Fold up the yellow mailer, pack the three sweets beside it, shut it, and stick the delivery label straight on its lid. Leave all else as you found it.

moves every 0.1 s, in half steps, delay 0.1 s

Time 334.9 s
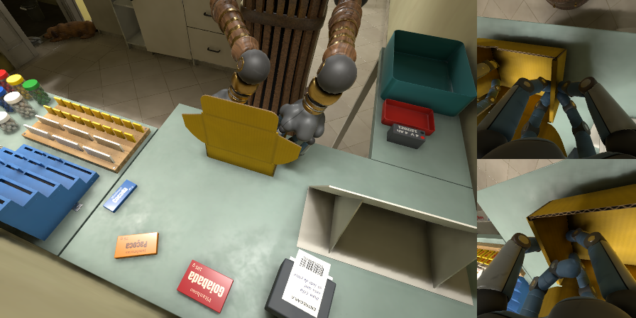C555 R481655383460592502518510402048t500474681i538500685m509541685r526500614e482575481 L535650366473596504584522549014t500514677i517498678m503481678r487501676e589578462

Rt500511494i494498498 Lt503488493
Lt503488493
Lt503488493
Lt503489493
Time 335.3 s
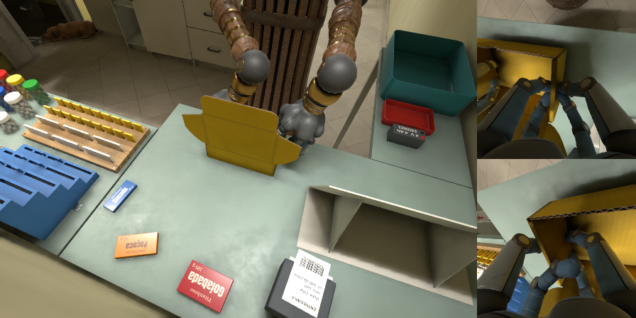C555 R481655383460592502518510402043t500479678i535500685m508541685r526500614e483575481 L535650366473596504584522549014t500514677i517498678m503481678r487501676e589578462

Lt503488493
Lt503488493m490526482
Lt503488493i479509486
Rt500498501i496500497m492497498 Lt503488493
Rt500497502i493500500m492493501 Lt503488493
Rt500496502 Lt503488493i479509487
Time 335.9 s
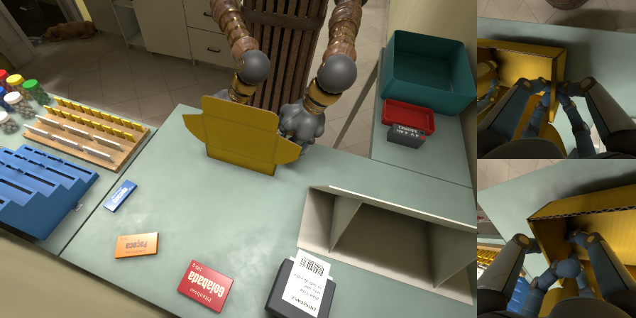C555 R481655383460591502518510402043t500479678i535500684m508541684r526500614e483575481 L535650366473596504584522549014t500515677i517498678m503481678r487501676e589578462

Rt500499501i495500501m493492500 Lt503488493i480509487
Rt500503499m492494499 Lt503488493
Rt500507497i496499499m492496499 Lt503488493
Rt500511495i497499499m492495499 Lt503488493
Lt503488493i479509487
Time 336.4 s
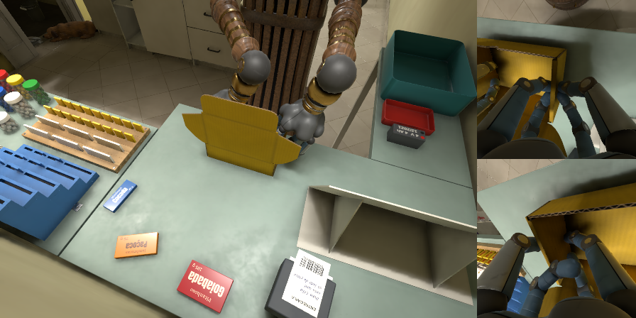C555 R481655383460591503518511402045t500475680i533500686m507539686r526500614e483575481 L535650366473596504584522549014t500515677i517498678m503482678r487501676e589578462

Lt503488493
Rt500501500 Lt503488493
Lt503488493
Rt500501499 Lt503488493
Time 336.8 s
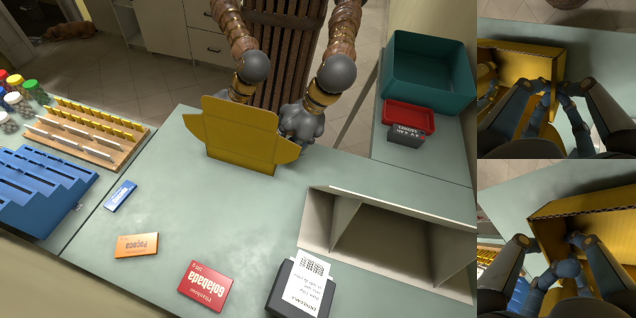C555 R481655383460592502518510402042t500478679i532501685m507539686r526500614e482575482 L535650366473596504584522549013t500515677i517498678m503482678r487501676e589578462

Rt500503498 Lt503488493
Rt500506497i500500499m493500499 Lt503488493
Rt500508496i487500496m493489498 Lt503488493
Rt500509495 Lt503488493
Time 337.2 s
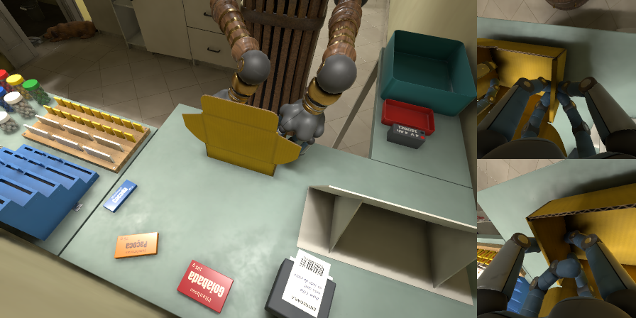C555 R481655383460591502518510402043t500477679i533500685m507539686r526500614e483575481 L535650366473596504584522549014t500515677i517498678m503482678r487501676e589578462

R497500503t500509495 Lt503488493
Rt500509496i492499498 Lt503488493
Rt500507498i496498499 Lt503488493
Rt500504500i498498499m495490497 Lt503488493i479510486
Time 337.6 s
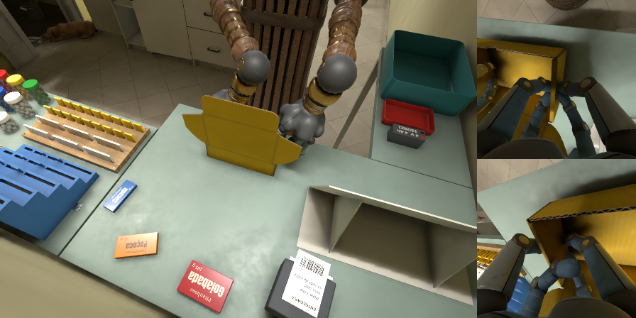C555 R481655383459591503517511402036t500481676i526501684m504537686r526500614e483575481 L535650366473596504584522549013t500515677i517498678m503482678r487501676e589578462

Lt503488493
Lt503488493
Lt503488493i480510487m490526483
Lt503488493
Lt503488493
Lt503488493
R499502503 Lt503488493
R501508502502504508500 Lt503488493
R501514502504504511500 Lt503488493
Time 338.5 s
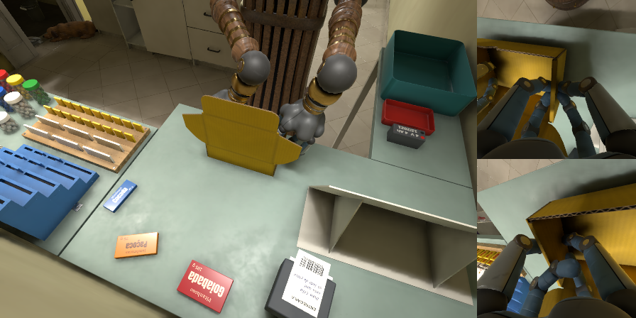C555 R481655383459591503517511402035t500481678i526500684m504536686r526500614e483575481 L535650366473596504584522549013t500515677i517498678m503482678r487501676e589578462

R501520502503502510500t500496501i497499499 Lt503488493
R499530503t500495500m494492498 Lt503488493
R497534505t500495500i497499499 Lt503488493
R495538510t500500498i496500499r498500505 Lt503488493
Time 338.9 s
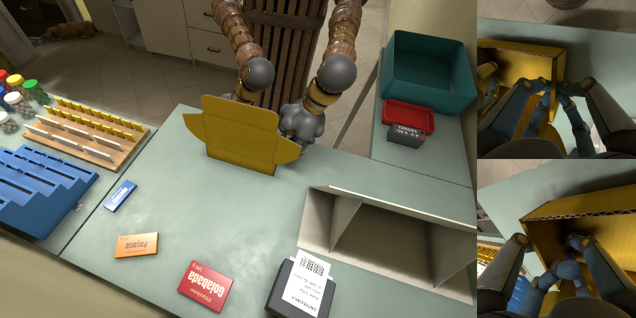C555 R481658383455589504518513402038t500474679i525499683m504531685r527500609e483574478 L535650366473596504584522549014t500515677i517498678m503482678r487501676e589578462

R491542511t500506497m495494498r496500510 Lt503488493
R490546514t500513495m495493497r496500512 Lt503488493
R488546514 Lt503488493
R488546514 Lt503488493
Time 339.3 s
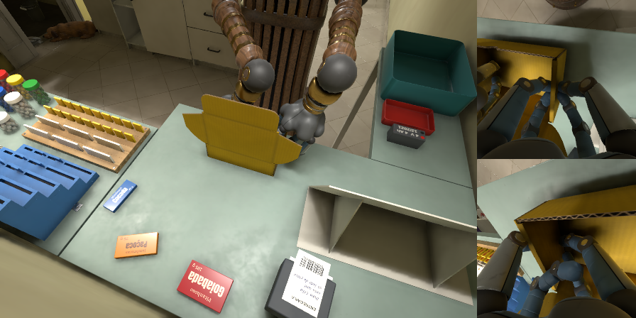C555 R482658382456590503519513403037t500473679i522498682m501530684r528500608e483573477 L535650367473596503584522549014t500515677i517498678m503482678r487501676e588578462

Rt500506500m496492497r497500508 Lt503488493
Rt500510499m495491496r496499511 Lt503488493
Rt500510500m495490496r496499512 Lt503488493
R487550512t500513497m494489496 Lt503488493
R487554512t500517494m494489496r496498512 Lt503488493
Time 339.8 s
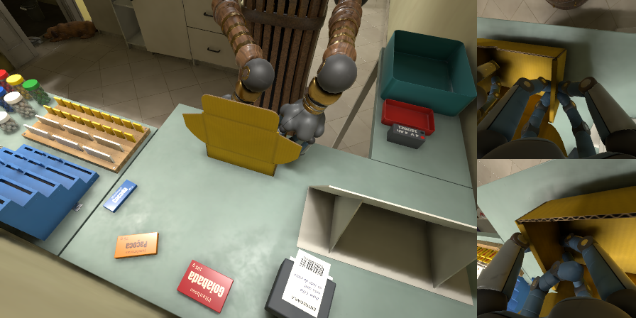C555 R482658382456590503520513403038t500472682i522498682m501529684r528500608e483574477 L535650367473596503584522549014t500515677i517498678m503482678r487501676e588578462

Rt500523489m494489496 Lt503488493i480511487
R497502499500500500500 L497502499500500500500t503488493
Lt503488493
Rt500501498i499499500r497498506 Lt503488493
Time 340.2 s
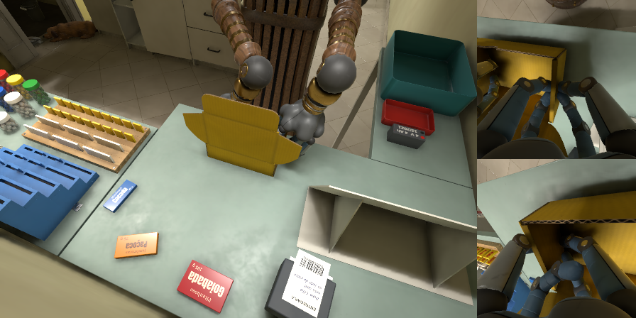C555 R482658382458591501524511404030t500478680i522499682m500527683r528501610e483574480 L535650366474596503585522549013t500515677i517498678m503482678r487501676e588578462

Rt500502496i498500499m494490496r495497508 Lt503488493
Rt500501496 Lt503488493
Rt500490499i506500500m500506500r496497509 Lt503488493
Rt500490499m500506500r496499510 Lt503488493
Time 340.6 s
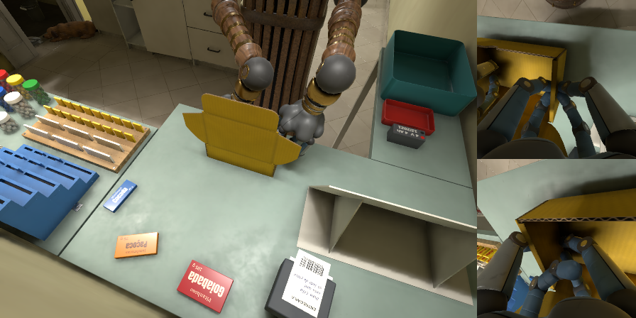C555 R482658382457590501522512403031t500473679i520499682m501524682r527499609e483574479 L535650366474596503585522548013t500515677i517498678m503482678r487501676e588578462

Rt500490499r496501512 Lt503488493
Rt500489500i506500500m500507501r496504512 Lt503488493
Rt500492501i506500500m500509501r496505511 Lt503488493
Rt500497503i506499500m500509502r496505509 Lt503488493
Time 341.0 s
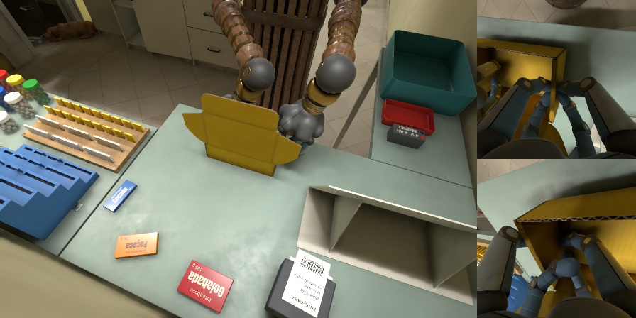C555 R482658382456590502521512403052t500460678i526498681m501531683r526500615e483574479 L535650366473596503585522548013t500515677i517498678m503482678r487501676e589578462

Rt500504503i507499500m500506501r496504505 Lt503488493
Lt503488493
Lt503488493
Rt500510497i515501504r502495493 Lt503488493
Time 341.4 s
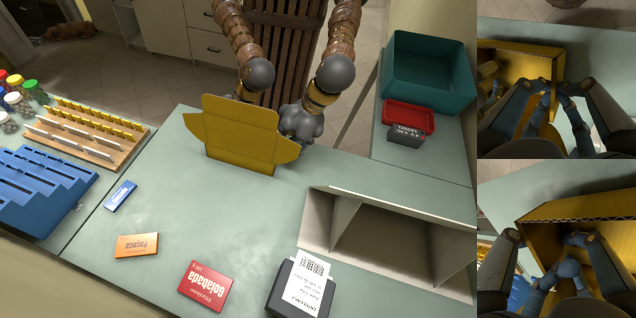C555 R482658382456590502520512403058t500460682i529498680m501538684r525504617e483574478 L535650366473596503585522549013t500515677i517498678m503482678r487501676e588578462

Rt500514494r503495490 Lt503488493
Rt500516493r503496489 Lt503488493
Rt500512494i515503504r502496492 Lt503488493
Rt500505497r500499500 Lt503490495i483506490m495521487r508496496
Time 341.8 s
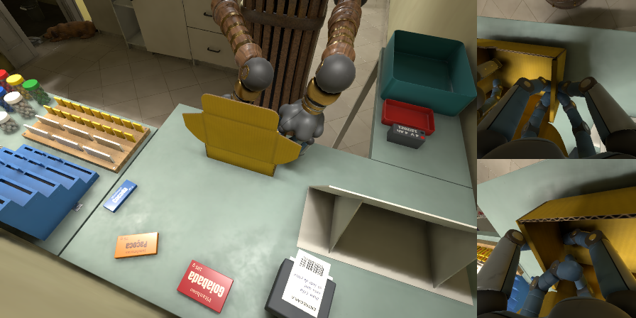C555 R481658382457590502520512403047t500472677i531498679m501538684r527499607e483574479 L535650366474596503585522549013t500515677i517498678m503482678r487501676e588578462

R500502500t500497501r499500506 L504500505503500501500t501496498i493504497m497508496r503497499
R502496499 L504498507503498503500t500501500i501500500m500499500r499500500
R501490502t500489505i504499503r497503509 L502498506t500501500i501500500
R501482504502500499500t500485506i503497502r496504510 Lt500502500i502500500m499498500r498500500
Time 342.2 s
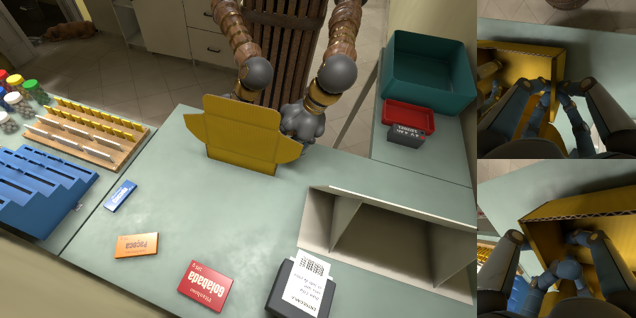C555 R481657382457590502520512403048t500470677i535500680m501538684r527499610e483574479 L535650367473596504584522550016t500516677i519498679m504481679r487502676e589578462

R502480508503494489500t500486506i501496502r498502505 L499498504501500502500t500502499i502501499m499498499r497499500
R502482514505486477500t500499501i504499501m499501499r500499500 Lt500506500i505501499m498495500r494499501
R500490519506482473500t500507497i504502499m499505499r501498497 Lt500514501i512502500m497488500r486499502
R499496517506482473500t500510496i506503499m499506499r501499497 Lt500521501i517502500m497483500r481499502
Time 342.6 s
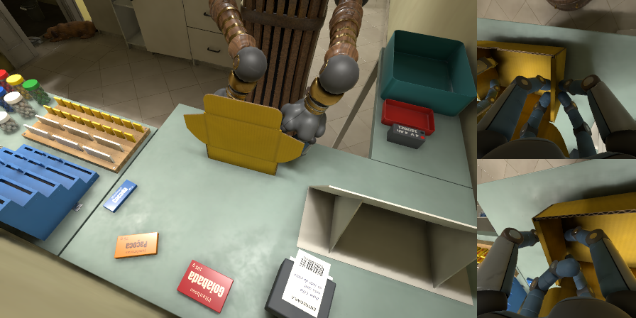C555 R482654384467594502529512405060t500459683i539497683m500539683r525501616e482575482 L535650367472596505584522550023t500520677i522498678m503477678r483501676e589578463

R499500511505488482500i505502499m500506499 Lt500517501i516502501m498485500r481499502
Rt500503499i503501499m500504499 Li510501501
Ri500501498m500501498 Lr493500501
R501498502500500500500m500499498 Lm500499501
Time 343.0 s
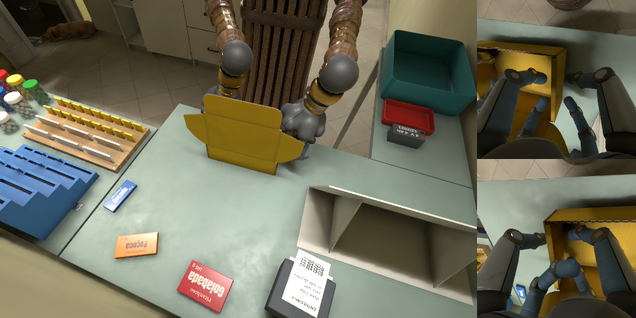C555 R483654385477597503537511408058t500467679i543500681m500545682r525500614e481576486 L535650367472596505584522550058t500539678i538500679m500461678r463500678e589578463

R499494504499500498500i499500498m500498497 L501496502
R499466503498496494500i500500499m500498498 L499472503500502500500r499500500
R499434503494492489500 L499444503500506500500
R499416503493492485500 L497430503500506500500
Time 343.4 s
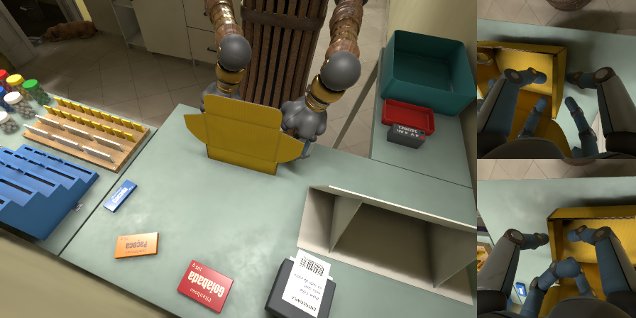C555 R483649385480598501539509408056t500467679i542500679m500542679r525500614e480576487 L535646367472596505584522549059t500539678i539500679m500461679r461500679e589578463

R499418503495496485500 L497432503500506500500
R498446501497498490500 L499456503
Rt500501500
R501500502
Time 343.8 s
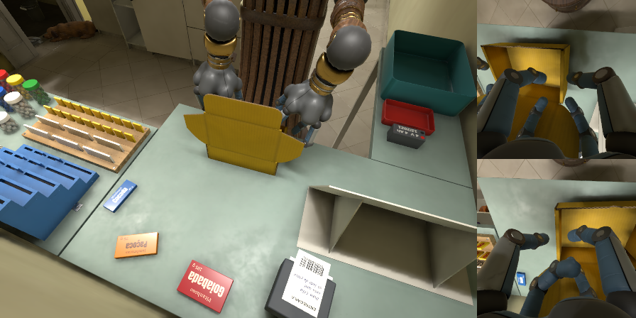C555 R483635385489599497542502409056t500467679i542500679m500542679r525500614e480577491 L535635368472596506586522546059t500539678i539500679m500461679r461500679e589578462

hold
Lt500513501i496500500m500493500r506500501
L499498503t500515500m500493499
Lt500515501m500493500r514500495
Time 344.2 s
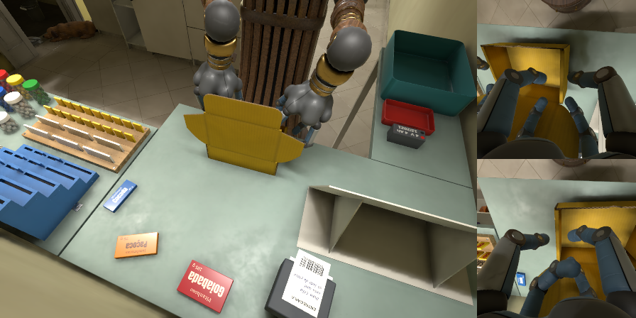C555 R483635385488599497542502409055t500468679i542500679m500542679r525500614e480577491 L535635367472596506586522546068t500545679i538500679m500458679r463500679e588578462

Lt500508500m500492500r514500494
Lm500490500r514500494
Lm500491500r513500493
Lm500492500r513500493
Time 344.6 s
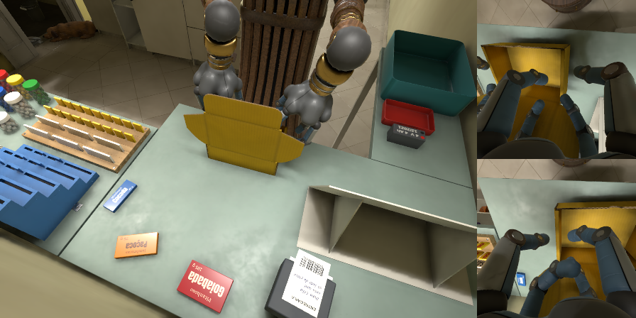C555 R483635385488599497542502409055t500468679i542500679m500542679r525500614e480577491 L535635367472596506586522546089t500557679i535500679m500449679r478500674e588578462

Lr512500492
Lr512500492
Lr511500492
Lr511500491
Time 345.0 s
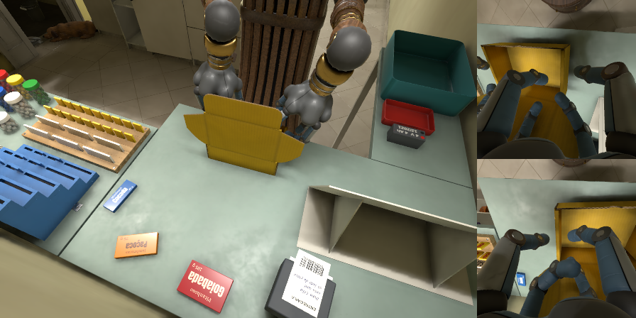C555 R483635385488599497542502409055t500468679i542500679m500542679r525500614e480577491 L535635367472596506586522546095t500557679i535500679m500443679r493500664e588578462

Lr511500491
Lr510500490
R496498506497500499500 L504496501497500499500r505500495
R469498522484500497500 L534474500483506499500r505500495
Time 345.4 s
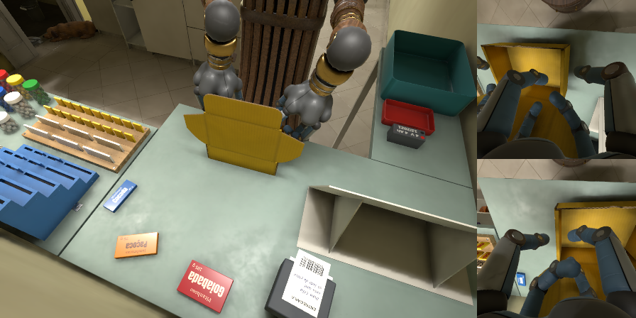C555 R483635385489599497542502409055t500468679i542500679m500542679r525500614e480577491 L535635367472596506586522546095t500557679i535500679m500443679r505500654e588578462

R437496545468498493500 L565450500466512498500r505500494
R419494562460496492500 L575430491460516498500
R416494565457496491500 L562420476460516498500r505500494
R413496562457498491500 L536444476472512496500r505500494
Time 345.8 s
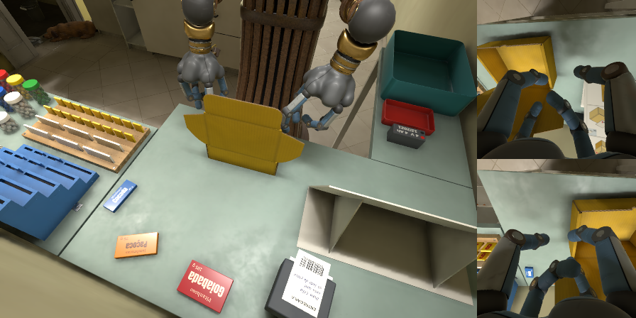C555 R470635394494596474543479412055t500468679i542500679m500542679r525500614e481579511 L548623364472595485590531531095t500557679i535500679m500443679r510500648e595579471

R413498555458498493500 Lr504500494
R438498537470498497500 Lr504500494
Lr504500494
R497498503 L501498502r504500494
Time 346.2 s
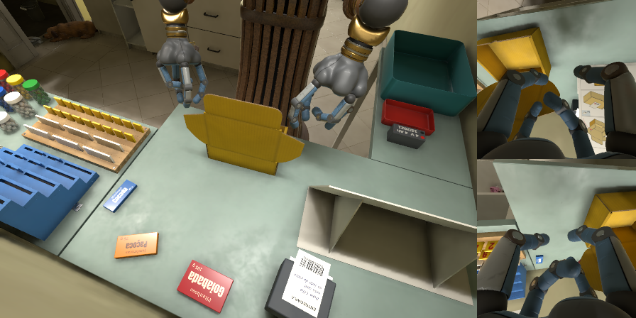C555 R455634402499587451543456421055t500468679i542500679m500542679r525500614e486576535 L550619361473594478591532525095t500557679i535500679m500443679r515500641e597579474

Lr504500494
Lr504500494
Lr504500494
Lr503500494
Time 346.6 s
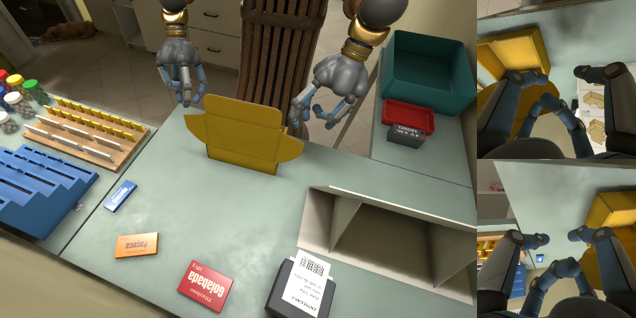C555 R455634402499587451543456421055t500468679i542500679m500542679r525500614e487576536 L551618361473594478591532525095t500557679i535500679m500443679r520500634e597579474

Lr503500494
R503498501 Lr503500494
Lr503500494
Lr503500494
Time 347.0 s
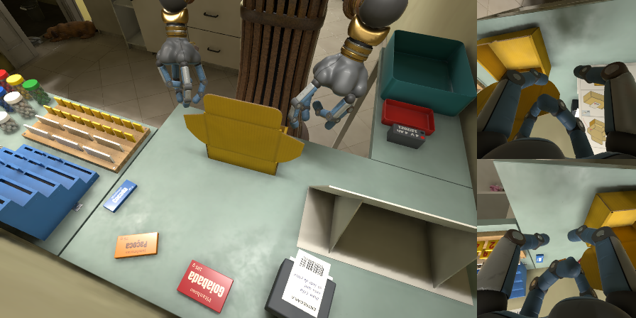C555 R455634402499587451543456421055t500468679i542500679m500542679r525500614e487576536 L550618361473594478591532525095t500557679i535500679m500443679r524500627e597579474

Lr503500494
Lr502500494
Re499508498 L501496502e499508496
R501498502e499518498 Lr500500497e498518492
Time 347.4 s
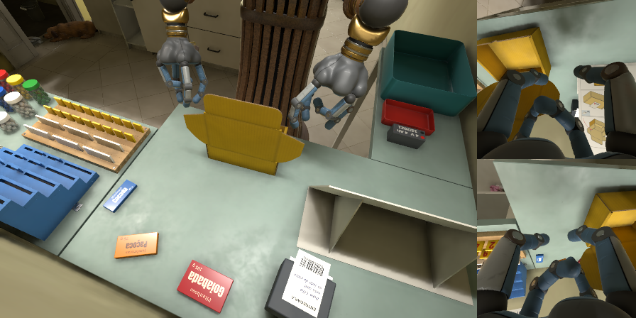C555 R455634403499587451543456421055t500468679i542500679m500542679r525500614e487576536 L551618361473594478591532525095t500557679i535500679m500443679r526500620e597579474

Re499528496 L501498502r500500497e495528491
Re499532496 Lr500500497e493530490
Re499530496 Lr500500497e493528490
Re499524496 L499500503r500500497e495522491
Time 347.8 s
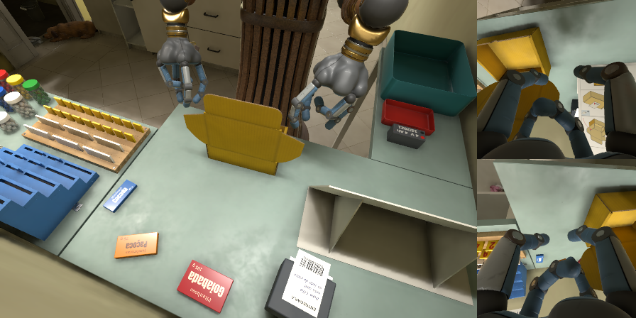C555 R455634403499587451543456421055t500468679i542500679m500542679r525500614e487581536 L551618361473594478591532525095t500557679i535500679m500443679r526500617e596584473

R499500503 Le496514495
Lr499500498
hold
hold
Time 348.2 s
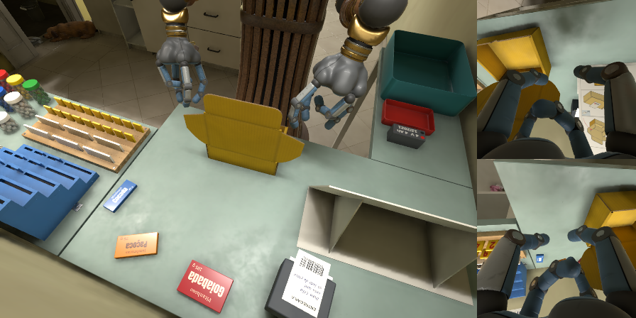C555 R455633403499587451543456421055t500468679i542500679m500542679r525500614e486584536 L550618361473594478591532525095t500557679i535500679m500443679r526500614e596587472

hold
R503500501 L503498503
R506500500 L508498504 B501500498
R511498501500498500500 L512498505500498500500 B502499496
R513498500 L516500505 B502498495
R516500499499498498500 L521500508500496500500 B503498493
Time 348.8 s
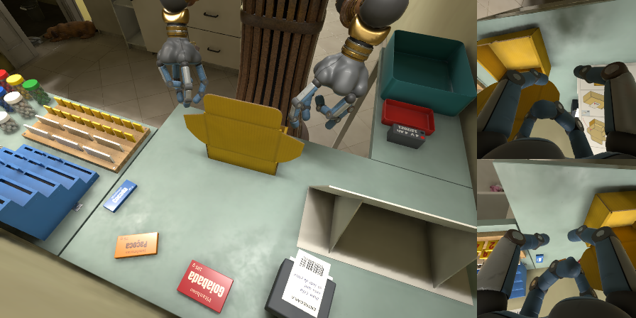C555 R455634403499587451543457421055t500468679i542500679m500542679r525500614e486584536 L551618362473594478591532525095t500557679i535500679m500443679r526500614e596587471

R520500498499496498500 L527498510 B504497491
R525498498500494500500 L532498513500496500500 B505497489
R528498497 L534500514500494500500 B506496488
R532500495500494500500 L539500514500494500500 B507496487
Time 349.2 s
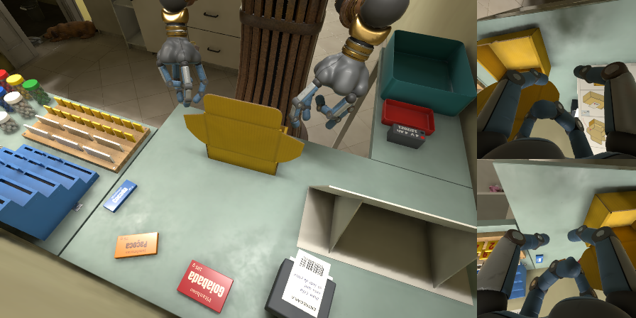C555 R455634403500587451543456421055t500468679i542500679m500542679r525500614e485584536 L551618362473594478591532525095t500557679i535500679m500443679r526500614e595587472

R536500493500494500500 L546498515500494500500 B508495485
R538498494498494501500 L549498518500494500500 B508495483
R543498496498492501500 L550498519500494500500 B508495482
R545498495500492500500 L556500520500492500500 B509495481
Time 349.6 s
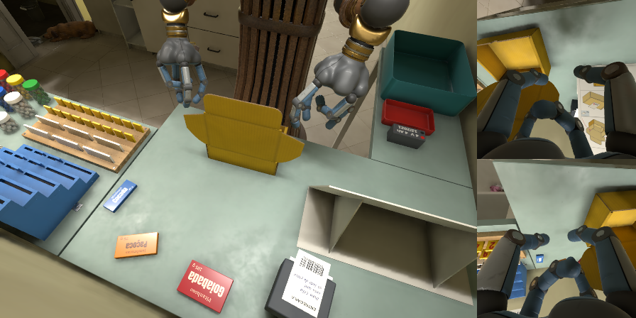C555 R455634402499587451543456421055t500468679i542500679m500542679r525500614e483584537 L551618362473594478591532525095t500557679i535500679m500443679r526500614e594587472

R547498493499492498500 L561500522500492500500 B510494480
R551500491499492498500 L560498522500492500500 B510493479
R551500492500490500500 L562500520500490500500 B510493478
R552498493500490500500 L564500523500490500500 B511493477
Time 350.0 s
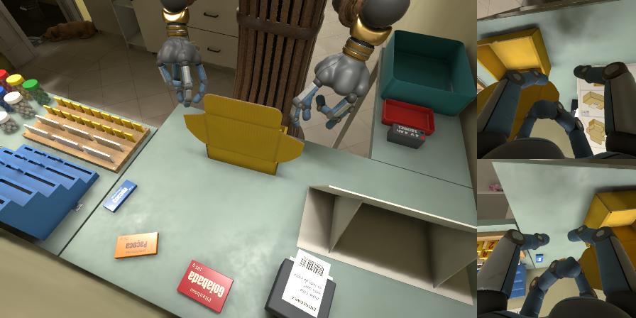C555 R456634402499587451543456421055t500468679i542500679m500542679r525500614e481584538 L551618362472594478591533525095t500557679i535500679m500443679r526500614e592586473

R553498494500490500500 L566498525500492500500 B511493477
R557500493500490500500 L569498525499492498500 B511493477
R557500492499490498500 L571500525499490498500 B512493476
R556498493499490498500 L571500524500490500500 B512493475
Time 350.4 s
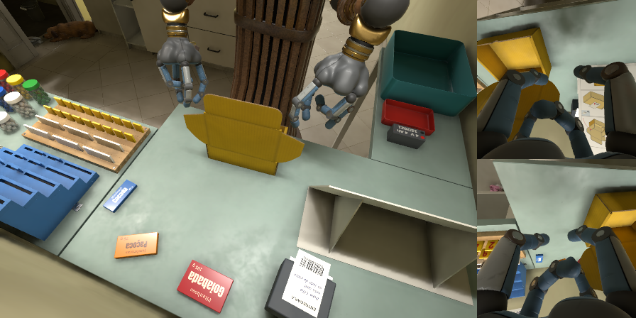C555 R456634403499587451544456421055t500468679i542500679m500542679r525500614e478584538 L551618362473594478591533525095t500557679i535500679m500443679r526500614e590584475

R556500492500490500500 L568498525502490499500 B512493475
R557500493500490500500 L570498525502490499500 B511493476
R555498493500490500500 L568498525500490500500 B511493476
R556498494500490500500 L569500524500490500500 B511493477
